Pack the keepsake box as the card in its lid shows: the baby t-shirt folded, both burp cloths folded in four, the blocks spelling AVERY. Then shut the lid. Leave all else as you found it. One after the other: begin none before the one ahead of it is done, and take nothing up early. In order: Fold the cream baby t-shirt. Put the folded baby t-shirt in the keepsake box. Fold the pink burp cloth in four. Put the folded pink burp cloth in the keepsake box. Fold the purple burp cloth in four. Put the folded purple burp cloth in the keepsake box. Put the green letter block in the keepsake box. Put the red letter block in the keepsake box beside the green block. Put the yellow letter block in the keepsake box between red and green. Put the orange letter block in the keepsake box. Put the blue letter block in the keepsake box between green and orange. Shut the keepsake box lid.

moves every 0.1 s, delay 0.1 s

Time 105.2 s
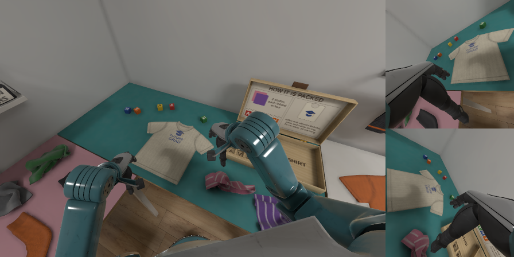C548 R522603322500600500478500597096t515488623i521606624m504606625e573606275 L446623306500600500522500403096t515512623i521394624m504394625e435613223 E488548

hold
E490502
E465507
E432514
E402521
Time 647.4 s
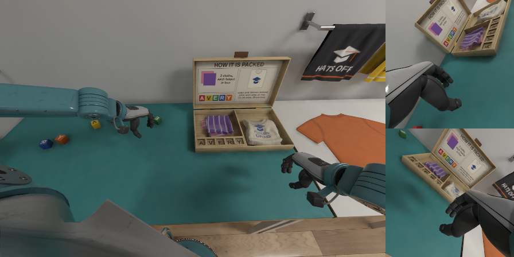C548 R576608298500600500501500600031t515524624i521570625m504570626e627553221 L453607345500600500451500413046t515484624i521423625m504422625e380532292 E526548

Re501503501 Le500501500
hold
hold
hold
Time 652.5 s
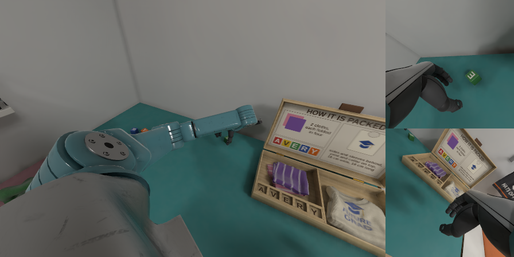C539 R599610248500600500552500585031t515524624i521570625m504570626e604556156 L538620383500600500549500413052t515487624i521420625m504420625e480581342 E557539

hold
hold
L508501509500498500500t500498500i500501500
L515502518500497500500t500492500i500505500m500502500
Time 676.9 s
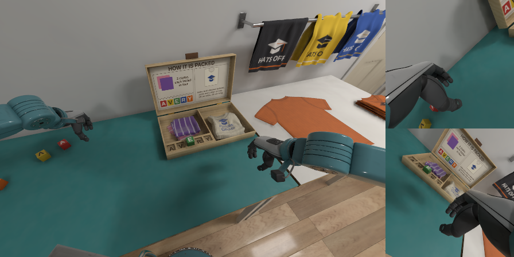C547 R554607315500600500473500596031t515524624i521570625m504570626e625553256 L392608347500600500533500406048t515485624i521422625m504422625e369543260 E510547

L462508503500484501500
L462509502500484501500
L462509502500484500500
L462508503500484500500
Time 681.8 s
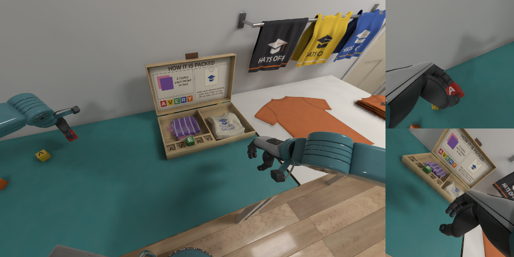C547 R554607315500600500473500596031t515524624i521570625m504570626e625553256 L375611349500600500572501431027t515474624i521433625m504432625e370549263 E510547

L537498497499505500500e504506508
L538499497500505500500
L538500497500505499500
L538499497500505499500
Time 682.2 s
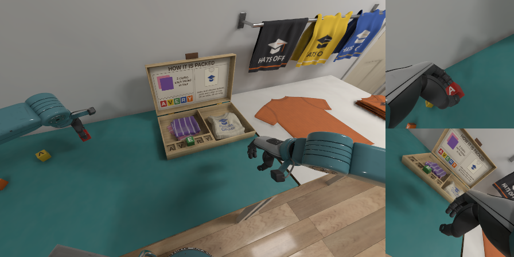C547 R554607315500600500473500596031t515524624i521570625m504570626e625553256 L391610348499600500567500426027t515474624i521433625m504432625e372552266 E510547

L538499497500506500500t500485496
L537499497500506500500
L537499497500505500500
L537499497499505500500
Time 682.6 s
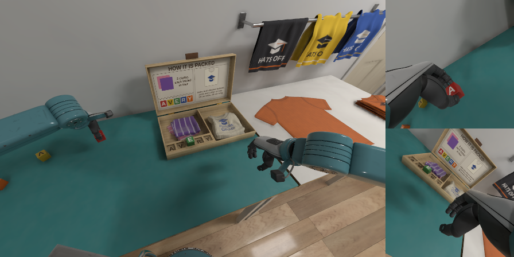C547 R554607315500600500473500596031t515524624i521570625m504570626e625553256 L407609347500600500560500420027t515474624i521433625m504432625e375559270 E510547

L537499498499505500500
L538498498500505499500
L538498497500505499500
L538499496500505500500
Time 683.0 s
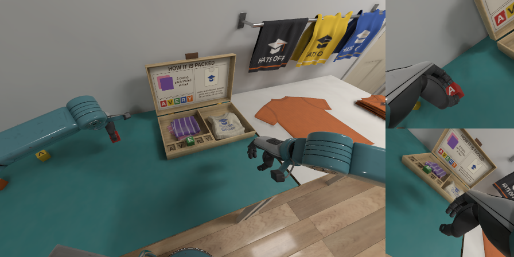C547 R554607315500600500473500596031t515524624i521570625m504570626e625553256 L423609346500600500554500416027t515474624i521433625m504432625e382566277 E510547

L537499497500505500500
L537500497500505500500
L537500498500505500500e522510517
L537501498500505500500e522509517
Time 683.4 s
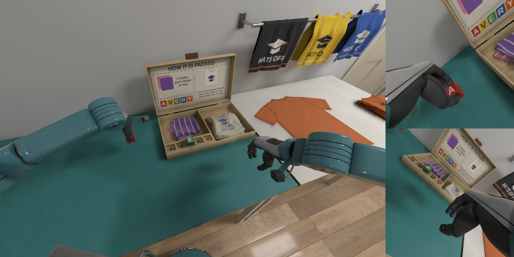C547 R554607315500600500473500596031t515524624i521570625m504570626e625553256 L439608344500600500548500412027t514474624i521433625m504432625e390573284 E510547

L536502498500505500500
L535504497500505500500
L535504498500505500500
L535504498500505500500
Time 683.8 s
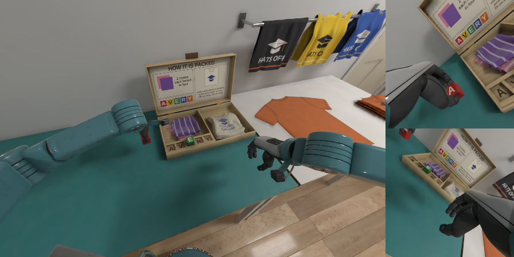C547 R554607315500600500473500596031t515524624i521570625m504570626e625553256 L455609343499600500541500409027t514474624i521433625m504432625e401577290 E510547

L535505498500505500500
L533507498500505499500
L529510499500504499500e520505507
L522515500e516505504
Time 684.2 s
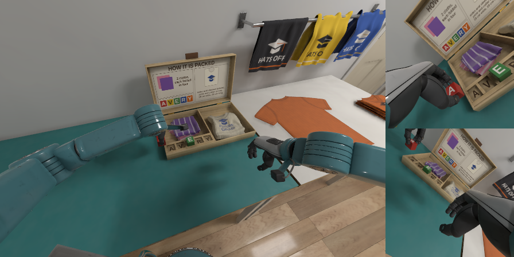C547 R554607315500600500473500596031t515524624i521570625m504570626e625553256 L470612343500600500534500406027t514474624i521433625m504432625e412581295 E510547

L516518500500501500500
L509513500
L503504500
hold
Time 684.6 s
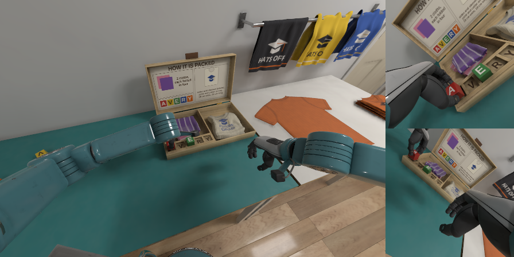C547 R554607315500600500473500596031t515524624i521570625m504570626e625553256 L477618343500600500532500405027t514474624i521433625m504432625e417583296 E510547

hold
L499501500500497500500
L498502501500495500500
hold
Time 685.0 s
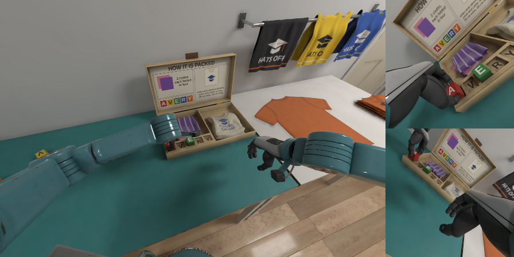C547 R554607315500600500473500596031t515524624i521570625m504570626e625553256 L477618343500600500535500406027t514474624i521433625m504432625e418583296 E510547

hold
hold
L500501500
L500503500
L500505500
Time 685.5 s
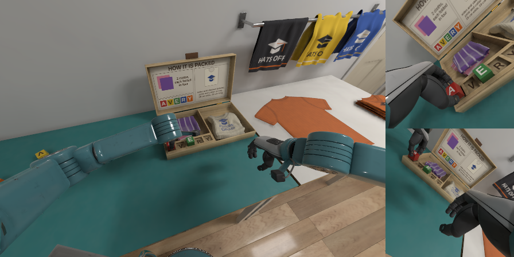C547 R554607315500600500473500596031t515524624i521570625m504570626e625553256 L477618343500600500537500407027t514474624i521433625m504432625e418584296 E510547

L500505500
L500500500
hold
hold
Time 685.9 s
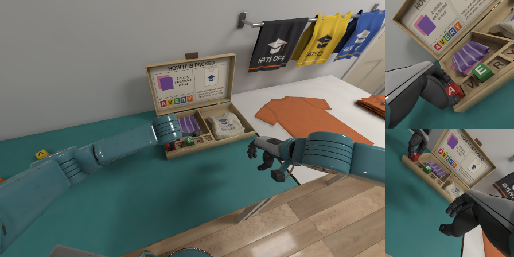C547 R554607315500600500473500596031t515524624i521570625m504570626e625553256 L477619343500600500537500407027t514474624i521433625m504432625e418584295 E510547

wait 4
Lt502485496
hold
L501501499
hold
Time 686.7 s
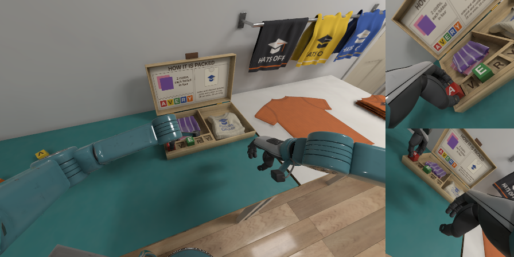C547 R554607315500600500473500596031t515524624i521570625m504570626e625553256 L477619343500600500537500407027t515474624i521433625m504432625e418584295 E510547

hold
hold
hold
L501501500
hold
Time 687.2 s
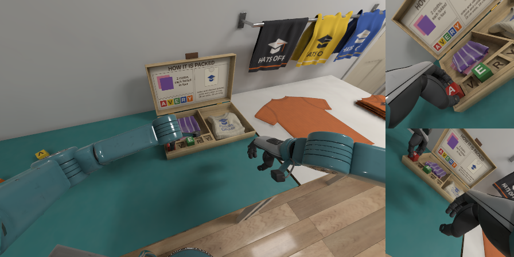C547 R554607315500600500473500596031t515524624i521570625m504570626e625553256 L477619343500600500537500407027t515474624i521433625m504432625e419584295 E510547

hold
hold
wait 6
L500501500
hold
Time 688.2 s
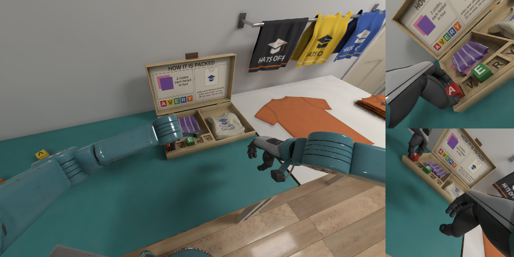C547 R554607315500600500473500596031t515524624i521570625m504570626e625553256 L478619343500600500536500407027t515474624i521433625m504432625e419584295 E510547

hold
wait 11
L500499500
L500498500500499499500
L501498500
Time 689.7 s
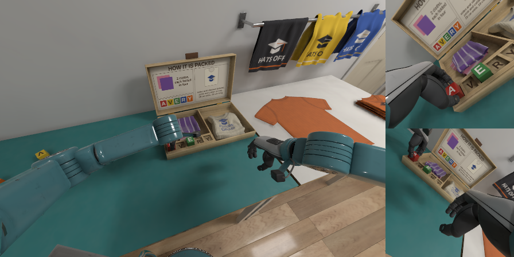C547 R554607315500600500473500596031t515524624i521570625m504570626e625553256 L477619343500600500537500407027t515474624i521433625m504432625e419584295 E510547

hold
L501500500
hold
hold
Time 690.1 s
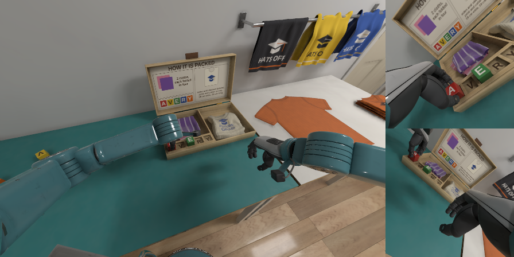C547 R554607315500600500473500596031t515524624i521570625m504570626e625553256 L478619343500600500537500407027t515474624i521433625m504432625e419584295 E510547

L501501500
L501503500
L500504500
L500505500
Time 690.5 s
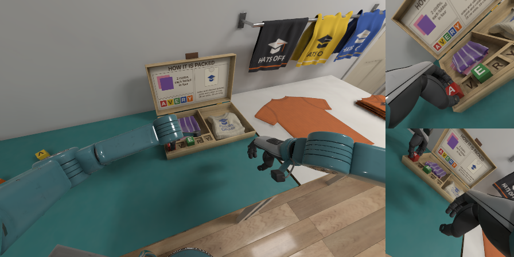C547 R554607315500600500473500596031t515524624i521570625m504570626e625553256 L478620343500600500537500407027t514474624i521433625m504431625e419585295 E510547

L500505500
L501505500
L501504500
L500499500t504485497i500511497m500506498
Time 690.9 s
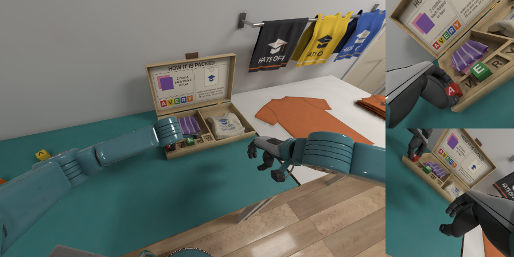C547 R554607315500600500473500596031t515524624i521570625m504570626e625553256 L478621343500600500537500407027t514474624i521433625m504432625e419585295 E510547

hold
hold
L501500500
hold
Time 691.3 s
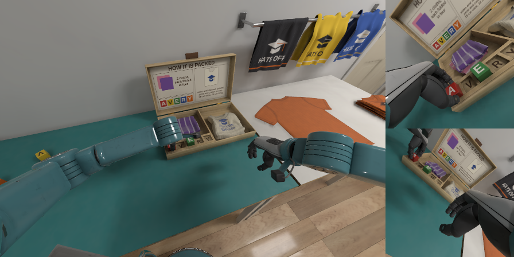C547 R554607315500600500473500596031t515524624i521570625m504570626e625553256 L478621343500600500537500407027t515475624i521433625m504432625e419585295 E510547

hold
Lt502491498i499506498m500503499
Lt500498500i500501500m500501500
L500500500t500501500i500499500m500499500
Lt500502500i500499500m500498500
Li500499500
Li500499500
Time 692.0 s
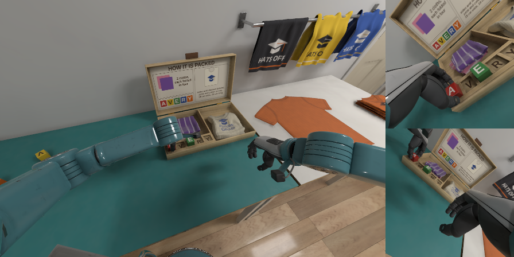C547 R554607315500600500473500596031t515524624i521570625m504570626e625553256 L478621343501600500537500407031t514477624i521431625m504430625e419585295 E510547

Lt501503500i500497500m500497500
L500499500m500498500
Li500497500
Li500498500m500499500
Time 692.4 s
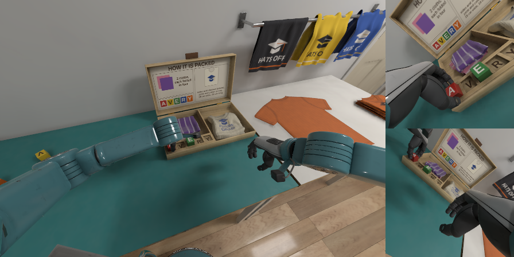C547 R554607315500600500473500596031t515524624i521570625m504570626e625553256 L478621343501600500537500407036t515479624i521429625m504428625e419585295 E510547

L500498500t500501500i500498500m500499500
L500495500
L500489500t500502500i500498500m500498500
L500483500
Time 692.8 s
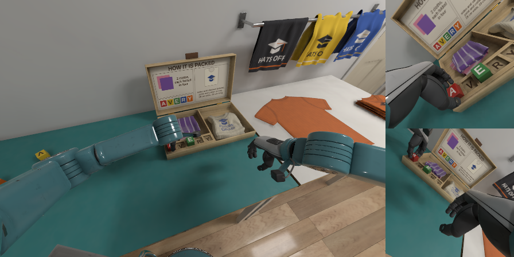C547 R554607315500600500473500596031t515524624i521570625m504570626e625553256 L478619343501600500537500407039t515480624i521427625m504427625e419585295 E510547

L500482500
L500489500
L500497500
hold
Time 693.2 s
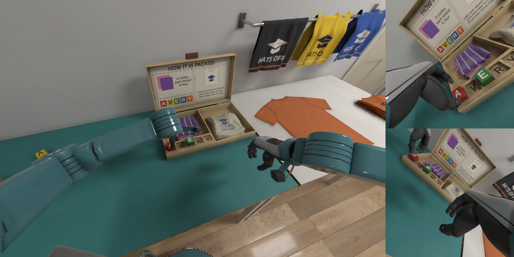C547 R554607315500600500473500596031t515524624i521570625m504570626e625553256 L478613343501600500537500407042t515481624i521425625m504425625e419583297 E510547

hold
L483497498t501503500i500497500m500497500
L467493496500499500500
L459491495500498500500i500497500
L460492495500498501500e464488488
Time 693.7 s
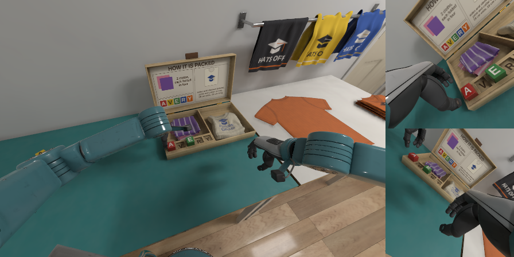C547 R554607315500600500473500596031t515524624i521570625m504570626e625553256 L469611342501600500538500408046t515484624i521423625m504423625e413582295 E510547

L460493496t500501500
L460493497500498501500
L459495497500497500500
L458497498500496500500
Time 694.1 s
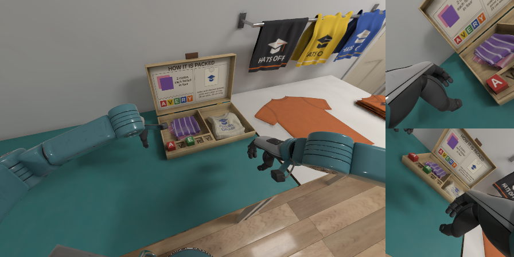C547 R554607315500600500473500596031t515524624i521570625m504570626e625553256 L451608340500600501541501409048t515485624i521422625m504422625e398577288 E510547

L458498498500495500500
L458499498500495500500
L458500499500495500500
L458500499499495500500
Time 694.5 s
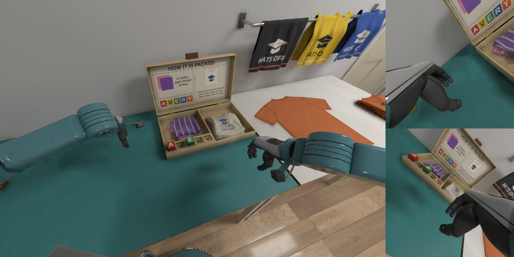C547 R554607315500600500473500596031t515524624i521570625m504570626e625553256 L433608339500600501547501412048t515485624i521422625m504422625e385570278 E510547

L458499499499495500500
L458499499500495500500
L458499498500495501500
L458499499500495501500
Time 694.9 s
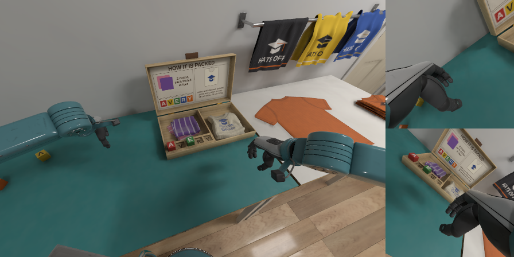C547 R554607315500600500473500596031t515524624i521570625m504570626e625553256 L415607338500600500553500415048t515485624i521422625m504422625e375559269 E510547

L457499499500494500500
L458499499500495500500
L458499498500495500500
L458500498500495500500
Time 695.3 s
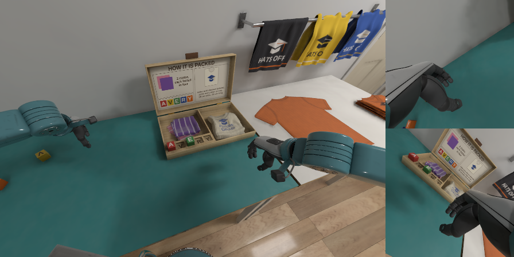C547 R554607315500600500473500596031t515524624i521570625m504570626e625553256 L397607338500600500560500420048t515485624i521422625m504422625e369545260 E510547

L458501499500495500500
L458502499500495500500
L458504498500495500500
L458506498500494500500e499490492
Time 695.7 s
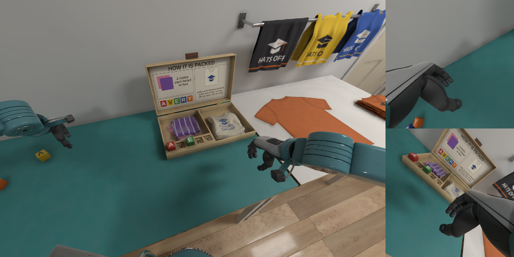C547 R554607315500600500473500596031t515524624i521570625m504570626e625553256 L378608337500600500566500424048t515485624i521422625m504422625e368533256 E510547

L458508498500494501500
L458510498500494501500
L458511497500494500500
L459510497501494500500
